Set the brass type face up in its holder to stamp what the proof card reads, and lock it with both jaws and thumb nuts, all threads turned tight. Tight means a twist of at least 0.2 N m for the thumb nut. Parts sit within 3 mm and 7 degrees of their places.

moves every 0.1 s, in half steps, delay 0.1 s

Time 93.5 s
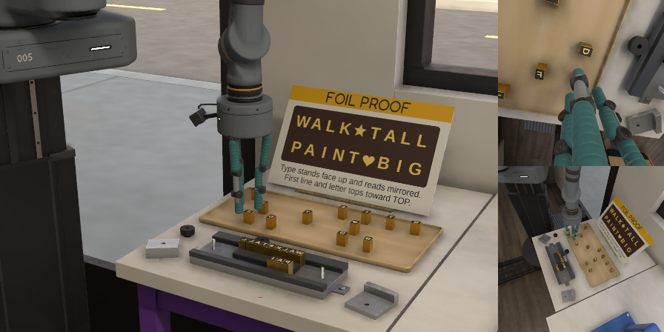C521 R497643574500600500547500412031e494509572

R502522499
R502520499502500499486
R500514500
R500506500
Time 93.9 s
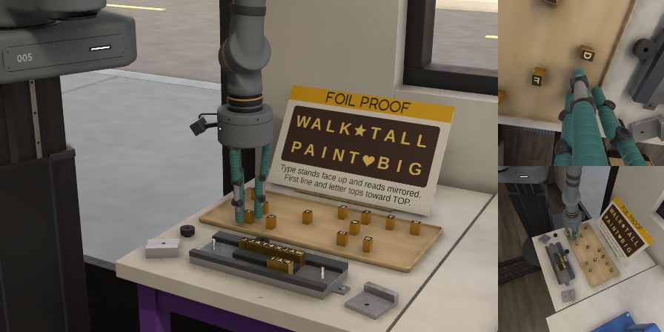C521 R497647574500600500547501412027e496513573

hold
hold
R500484500
R499464498500500500495
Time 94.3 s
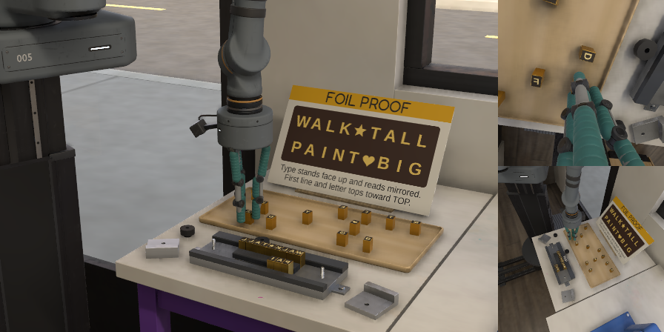C521 R497647574500600500547501412021e496514573

R498454496500504500500
R499454489500510500500
R504472467498530501500
R507492441498554501500
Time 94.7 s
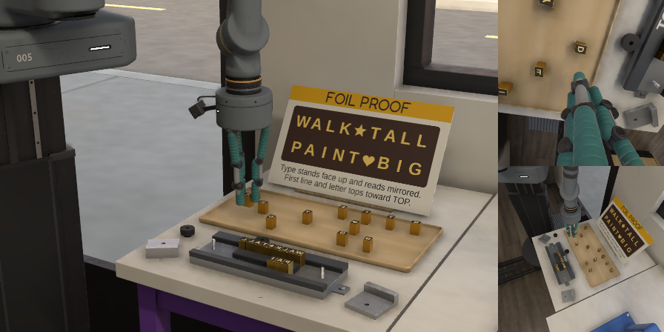C521 R498637572500600500541500409020e493505570

R508500413500578500500e520500428
R509500393502598499500e521498403
R509500388500604500500e506500394
R507500387500606500500e494500394
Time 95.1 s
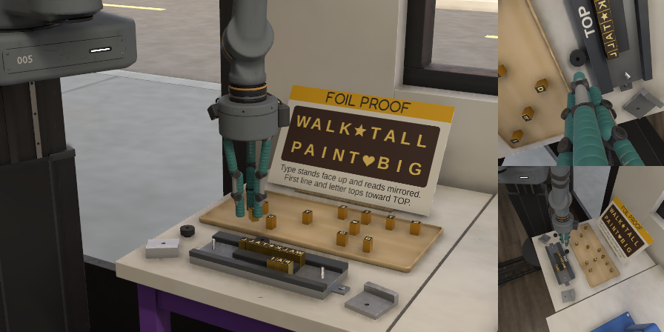C521 R499637552500600501478501402020e496504554

R508498394500600500500e494500402
R509502404500588500500e497504417
R512510429497566499500
R513518454497540499500
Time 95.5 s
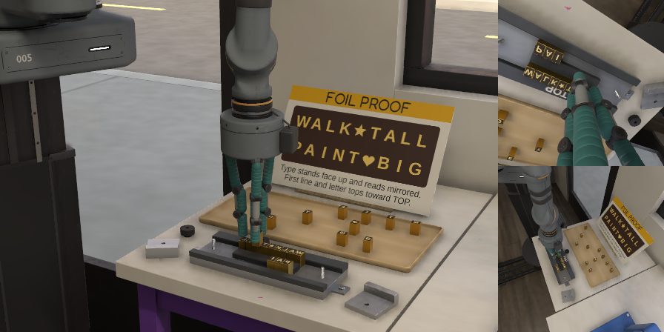C521 R501638530500600501420500441020e496504532

R509518478499518498500
R507516492
Re515510499
hold
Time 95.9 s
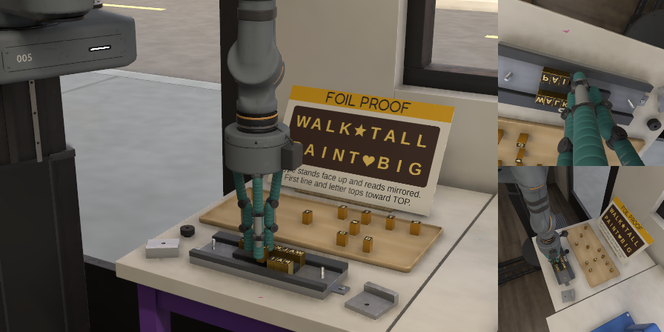C521 R503641525500600500413500451020e496508527

R501500502
hold
hold
hold
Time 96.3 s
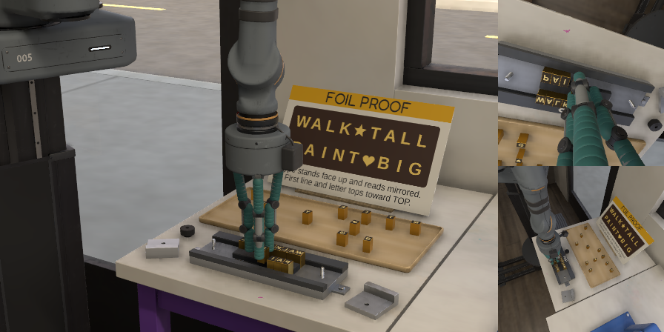C521 R503641525500600500413500451020e497508527

R502504499
R502508499
R503510496501498502500
R503512496
